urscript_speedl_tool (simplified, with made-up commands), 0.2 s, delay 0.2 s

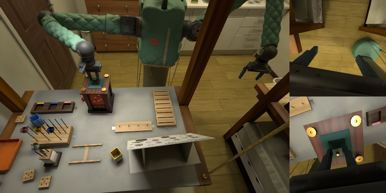R -292 672 680, 0 100 0, -100 0 -2, 33. L 775 732 789, 0 100 0, -100 0 10, 110. Base. Camera 937, 3 78 63, 100 -3 0

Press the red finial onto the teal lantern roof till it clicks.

right: speedl(in_tool([0.002, -0.002, -0.058, 0.00, 0.00, 0.00]), a=5)
right: rq_move(153)
left: speedl(in_tool([0.000, 0.000, 0.000, 0.00, 0.00, 0.00]), a=5)
left: rq_move(0)
set_base([0.000, 0.000, 0.00])
